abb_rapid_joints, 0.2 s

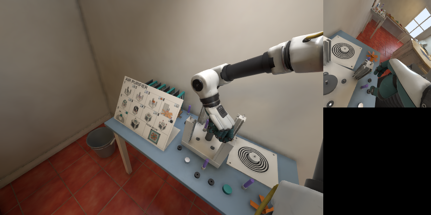R joints -22 134 102 -56 92 -6, 319 -387 225, -1 -1 -100, -95 -31 1, 34, tips 15 22 124, 24 71 125, 7 71 125, -10 40 66, -21 39 60. Torso joints 269. Base. Head -24 34. Camera 121 -40 618, 70 -33 -63, -40 -91 4
MoveAbsJ [-22.4,134.4,101.5,-56.0,91.7,-6.0], vmax, fine, tool0;
g_MoveTo 33.9;
Set_thumb [15.2,22.0,124.0];
Set_index [23.8,70.8,125.3];
Set_middle [6.7,70.9,125.1];
Set_ring [-9.6,40.0,66.4];
Set_little [-21.2,38.9,59.6];
Set_torso [269.1];
Set_base [0.0,0.0,0.0];
Set_head [-23.8,34.0];

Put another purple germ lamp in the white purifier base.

MoveAbsJ [-24.9,130.3,104.2,-54.6,88.7,4.6], vmax, fine, tool0;
g_MoveTo 34.4;
Set_thumb [15.0,21.3,124.5];
Set_index [23.6,70.6,125.3];
Set_middle [6.0,71.2,124.9];
Set_ring [-9.6,40.0,66.5];
Set_little [-20.6,39.0,58.9];
Set_base [0.0,0.1,0.0];
